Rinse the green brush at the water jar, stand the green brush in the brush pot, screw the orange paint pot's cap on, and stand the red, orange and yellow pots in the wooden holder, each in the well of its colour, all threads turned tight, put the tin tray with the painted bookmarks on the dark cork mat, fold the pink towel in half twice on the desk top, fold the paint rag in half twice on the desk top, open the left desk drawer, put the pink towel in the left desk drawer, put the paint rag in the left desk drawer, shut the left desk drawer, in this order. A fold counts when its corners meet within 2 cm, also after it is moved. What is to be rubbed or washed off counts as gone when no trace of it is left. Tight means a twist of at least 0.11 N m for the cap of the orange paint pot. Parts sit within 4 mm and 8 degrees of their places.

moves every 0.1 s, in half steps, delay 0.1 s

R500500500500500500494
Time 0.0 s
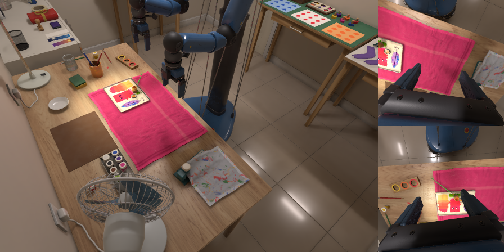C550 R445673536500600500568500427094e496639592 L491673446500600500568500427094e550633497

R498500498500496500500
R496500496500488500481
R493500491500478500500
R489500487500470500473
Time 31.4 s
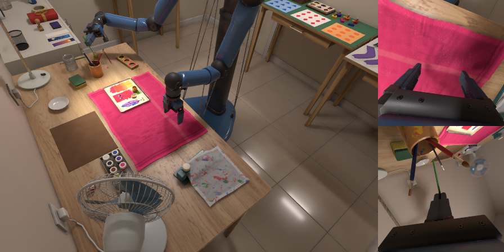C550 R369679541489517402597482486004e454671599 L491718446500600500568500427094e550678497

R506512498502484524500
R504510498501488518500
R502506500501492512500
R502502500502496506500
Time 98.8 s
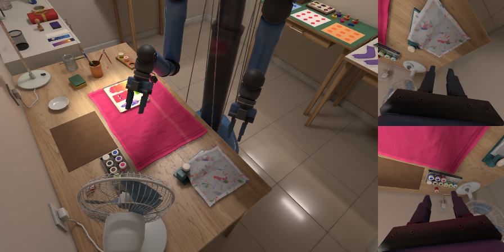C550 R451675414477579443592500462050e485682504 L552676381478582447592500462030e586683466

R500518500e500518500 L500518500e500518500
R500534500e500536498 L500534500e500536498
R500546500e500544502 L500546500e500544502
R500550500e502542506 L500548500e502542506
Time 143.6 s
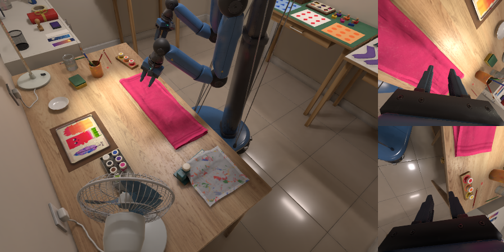C550 R463693583466593489428466439038e552679587 L453692481461592506414461533038e546679479

R486512467506466498500 L466512534498514498500
R486514467506466498500 L468512534496514498500
R486514467506468498500 L468514534494514498500
R486514467506468498500 L468514534496514498500
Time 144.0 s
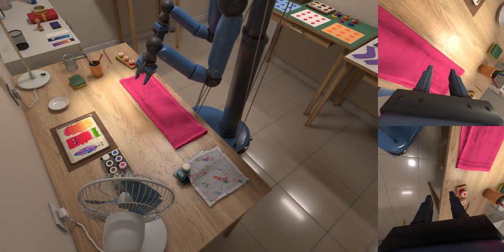C550 R460696576470594486446471421041e547679587 L446695489463593508418464544041e539679480

R486514467506468498500 L468514534496512498500
R486514467506468498503 L468514534496512496503
R486514467506468498500 L468514534494512496500
R486514467506468498500 L466514534494512496500
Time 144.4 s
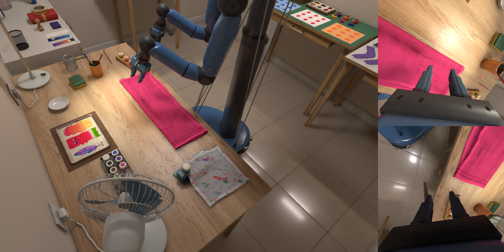C550 R456699567476596484470477408041e541679586 L438699497468594508422469554041e528677482

R486516467506468498504 L465514536496512496504
R486516467504468496500 L467514536496512496500
R486516467504468496500 L466516534494512496500
R486516467506468498500 L465516536494512494500
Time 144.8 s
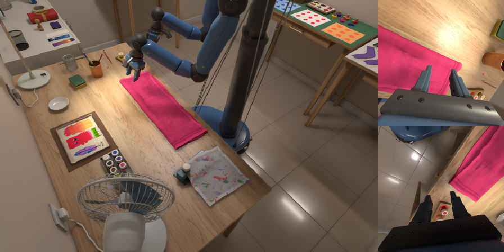C550 R453703561482597483490481402045e536679585 L431702504471596507426473561045e522676484

R486518465506468496500 L465516536495512492500
R486518467504468496503 L468518534493512491500
R486518469504468496504 L468518532493510491504
R488518471504468494500 L470518532493510491500
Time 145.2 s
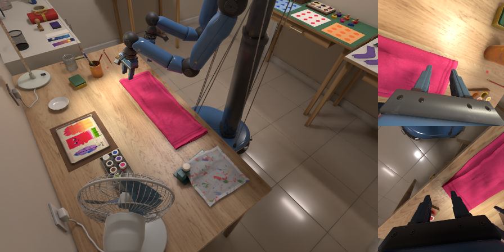C550 R450707554488598483515485402049e530678583 L423707512478598504430481569045e511672489

R490518471504468494500 L472518528493510489505
R490522475504468494500 L476520524493510489500
R491524479504468494500 L478522523491510487500
R493524483505470492503 L483526519491510485500
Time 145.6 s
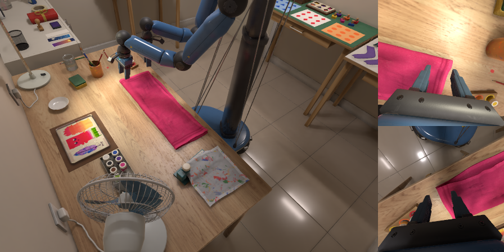C550 R448712548497599485538488408049e523676580 L417711518487599500435492575050e501666494

R495524486503470490500 L485526515489510483500
R495522488503474492500 L489522511489508481500
R497518492502480494500 L493516508491506481503
R500512498502488496500 L498510504493504485500
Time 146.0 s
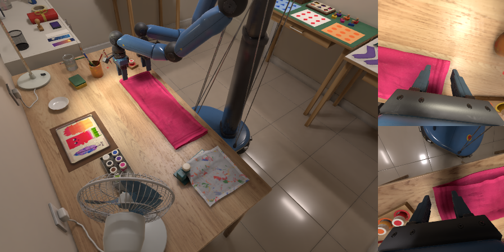C550 R446718544507599489557487419052e516674577 L414717521502600491440508580050e488655500

R500504500500494498500 L500504502495502490500
L500500500498500494500
hold
hold
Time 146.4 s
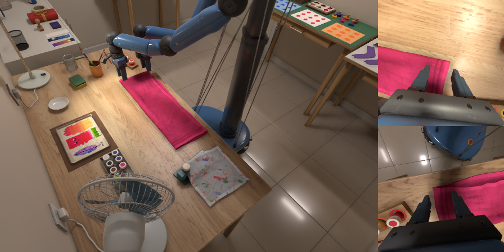C550 R446718544508599489559486420052e516674577 L414718522507599489441513580053e485651501

R502510498 L500510498
R502522496502500500500 L502520498
R502526498 L502526498
R500526498502500502500 L502526498502500500500
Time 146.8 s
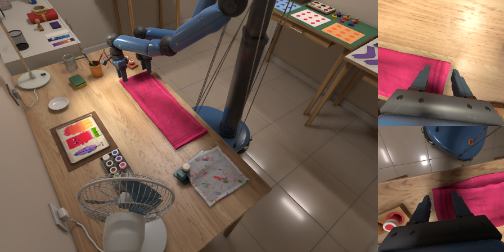C550 R446721544508599490559487420052e516674577 L414721521507599489441513580053e484651501

R500524498 L500522498
R502518498502500502500 L500518498
R502514500 L500514500502500502500
R500510500 L500510500
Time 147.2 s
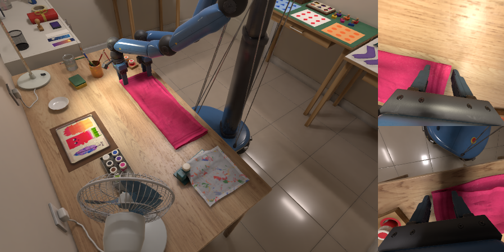C550 R447726544507599491559489420052e517674577 L414726521507599490441512580053e484650501

R500506500 L500506500
L500504500
hold
R500504500
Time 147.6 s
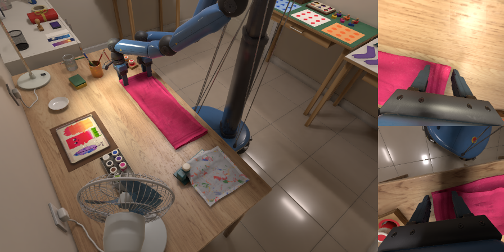C550 R447727544506599491559489420052e517674577 L414727521507599491441511580053e484650501

hold
hold
R502504498500500498496 L502502498500500498495
R504504496498500498500 L502502498498500498500
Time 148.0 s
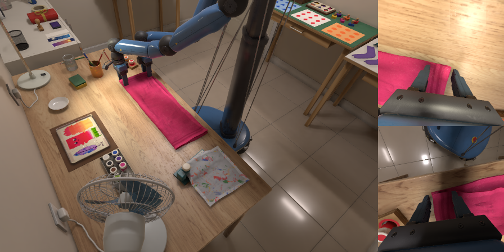C550 R447727544507599491559489420052e517674577 L414727521507599491441512580053e484650501

R504504496496500498500 L502502496
R504504494 L504502496498500498500
R506504494496500496500 L504502494496500498500
R507504492496500496496 L504502494496500498496
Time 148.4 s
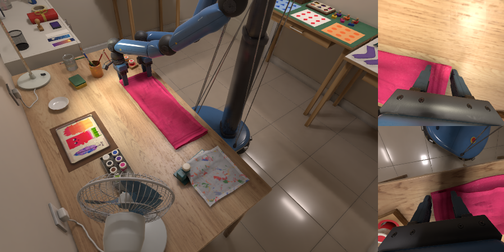C550 R447727543507599490559488420048e517674577 L415727520508599489442514580048e483650501

R507504492494500496500 L504502494496500498500
R507504492494500496496 L504502494496500496496
R507504492494500496500 L504502494496500496500
R507504492494500496496 L504502494496500496496
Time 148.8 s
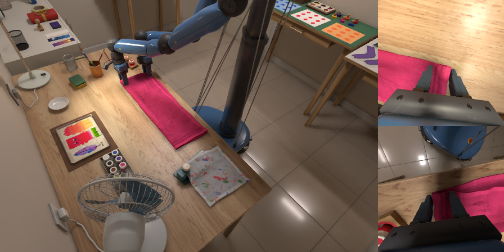C550 R447727543509599487558484420042e517674577 L415727520510599486442517579041e482649502

R509504491 L505502492
R507504492496500496496 L505502492498500500496
R507504492 L505502492
R507504492498500498496 L504500494500500500496
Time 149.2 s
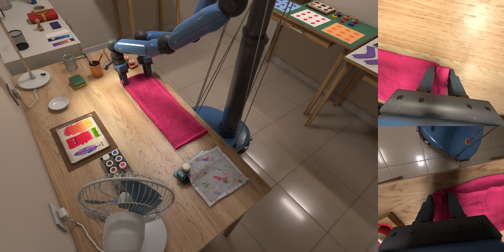C550 R448727541511598485558482421035e517674577 L416727518511598485442519579034e483649502

R507504492 L505500492
R507502492498498500496 L502500494500500500496
R507502492 L502500496
R504500496500500498496 L502498496500500500496
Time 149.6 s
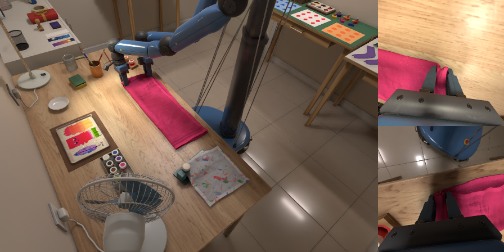C550 R449727540511598485558481421028e518675577 L417727517511598485442519579026e484650501

hold
R500500498500500500496 L500500500500500500496
hold
R500502500500500500496 L500502500500500500496
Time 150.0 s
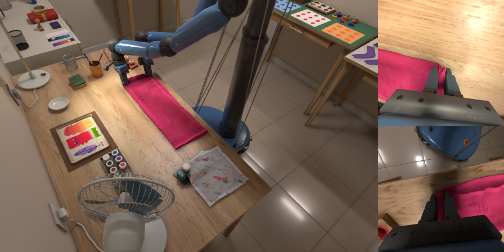C550 R450727540511598485558481421020e517674577 L417727517511598485442519579019e484651501

L500502500
R500502502500500500496 L500502500500500500496
R500500500 L500500500
R500490498504500504496 L500492500504500502496
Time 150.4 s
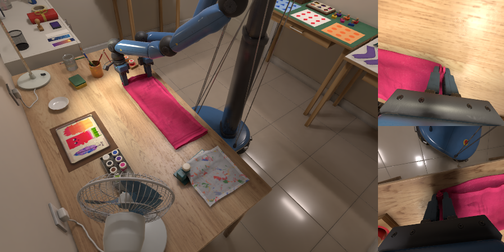C550 R450727540511598485558481421014e517674577 L417727517511598484442519579013e484651501

R502478496505500508500 L502480496508500507500
R507466492509500515497 L505466492511500511497
R509456491513500519500 L509456489517500513500
R511452487514502523500 L511452487519500515500
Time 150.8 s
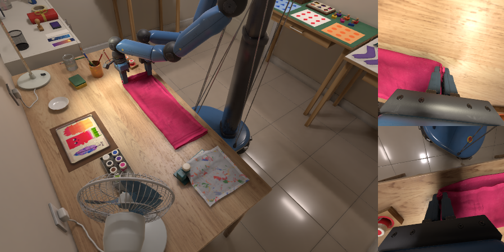C550 R450720538501600491559492420010e521676576 L418720516504600493441508580010e492659496

R513456485514502525500 L513454485519500517500
R511458483514502525497 L513458483519500517500
R513460483514502523500 L513460481521500516500
R515462481514504523500 L514462479521502516500
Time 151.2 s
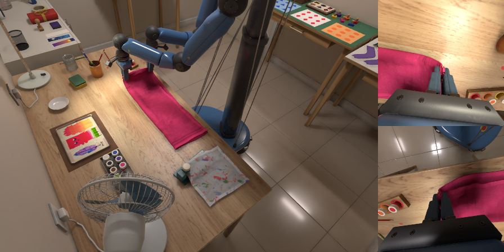C550 R453711535484599501558510419009e526677576 L421711512492600506441491580010e500666491

R518464477514504523500 L516466477519502517497
R518470475515504521500 L518470477517500515500
R518476477513504517500 L518476477515500513500
R513484483509502511500 L513484483511500509500
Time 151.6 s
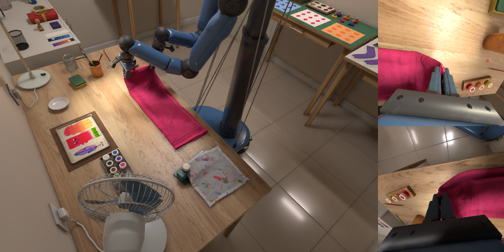C550 R457704530468594512552528420009e530677574 L424704507481596520444472578010e510671485

R509490489506502506500 L507490488508500505500
R504494494504502504500 L502494494506500502500
hold
hold
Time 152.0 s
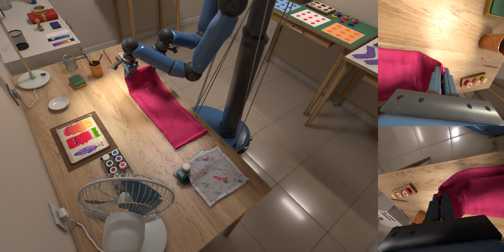C550 R458702528464592516550534420009e531677572 L426702505477594526445466576009e514673483

L500500500
hold
hold
hold
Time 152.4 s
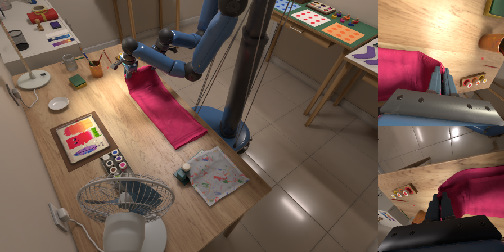C550 R458702528464592516550533420009e531677572 L426702505478594526445466576009e514673483

hold
L500500502
hold
hold
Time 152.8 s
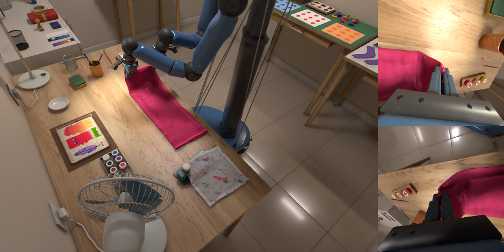C550 R458702528464592516550533420009e531677572 L426702505478594525445466576009e514673483

L500500500500500502500
hold
hold
L500498500 B498502500
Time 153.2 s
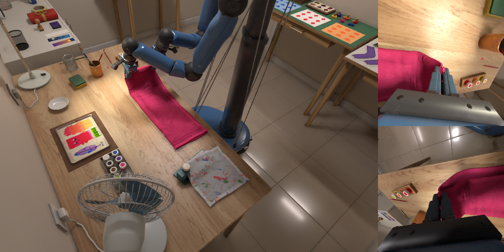C550 R458702528464592516550533420009e531677572 L426702505477594525445466576009e514673483

B495507500
B491512500
B488517500
B485521500
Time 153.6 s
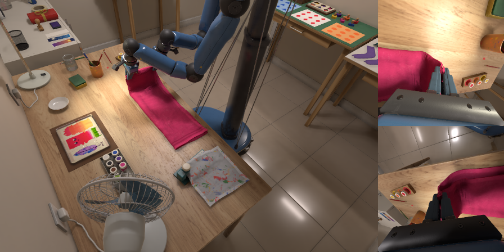C550 R461702525464592516550533420009e533677570 L428702502477594525445466576009e516673480

B481525500
B478529500
B476532499
B475535499
